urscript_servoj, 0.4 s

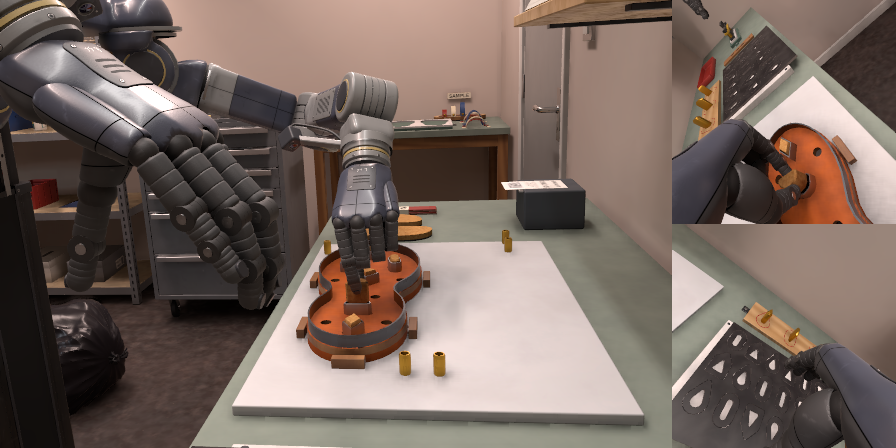R joints 85 69 -48 103 71 -97 2, 418 -443 215, 0 0 -100, 100 0 0, 96, tips 15 -12 123, 21 106 124, 4 106 125, -13 107 122, -28 104 102. L joints 24 70 -80 88 86 -63 -30, 458 -46 72, 4 -3 -100, -4 100 -3, 2, tips 17 -35 124, 16 -59 125, 6 -45 63, -10 -43 56, -22 -42 51. Torso joints 572. Base. Camera 593 -780 331, -20 95 -24, 98 20 -6
servoj([1.4825, 1.2039, -0.8369, 1.7891, 1.2449, -1.6850, 0.0328]) # right
rq_move(0) # right
set_thumb([0.015, -0.012, 0.123]) # right
set_index([0.021, 0.106, 0.124]) # right
set_middle([0.004, 0.106, 0.125]) # right
set_ring([-0.013, 0.107, 0.122]) # right
set_little([-0.028, 0.104, 0.102]) # right
servoj([0.4196, 1.2217, -1.4022, 1.5374, 1.4966, -1.0995, -0.5272]) # left
rq_move(249) # left
set_thumb([0.017, -0.035, 0.124]) # left
set_index([0.016, -0.059, 0.125]) # left
set_middle([0.006, -0.045, 0.063]) # left
set_ring([-0.010, -0.043, 0.056]) # left
set_little([-0.022, -0.042, 0.051]) # left
set_torso([0.572])
set_base([0.000, 0.000, 0.0000])

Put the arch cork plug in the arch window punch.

servoj([1.4810, 1.2042, -0.8378, 1.7868, 1.2440, -1.6841, 0.0324]) # right
servoj([0.4193, 1.2037, -1.4120, 1.5283, 1.4848, -1.0884, -0.5388]) # left
rq_move(255) # left
set_thumb([0.020, -0.065, 0.109]) # left
set_index([0.022, -0.028, 0.109]) # left
set_little([-0.021, -0.041, 0.051]) # left
set_base([0.000, 0.000, 0.0003])
